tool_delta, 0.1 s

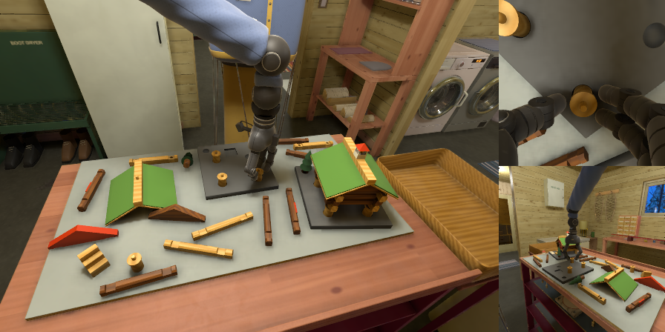R 58 547 617, -1 100 1, 50 -1 87, 35, tips 0 -30 176, 15 29 178, -15 28 178. Base. Camera 617, 3 65 76, 100 -5 0

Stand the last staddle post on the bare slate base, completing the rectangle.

R500500498500500500501t500500500i500501500m500501500 B500500500
